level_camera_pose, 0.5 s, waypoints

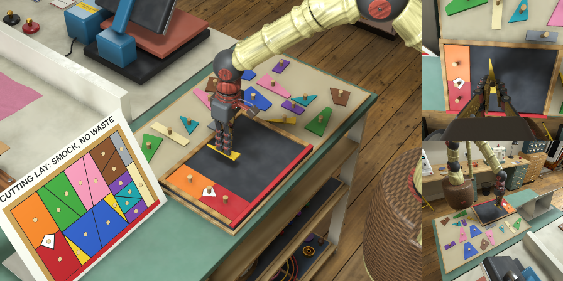R 36 1248 1280, -1 100 0, 55 0 84, 12. Base. Camera 1354, 0 69 72, 100 1 0
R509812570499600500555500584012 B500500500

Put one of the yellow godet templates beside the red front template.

R519814544499600500556501583000
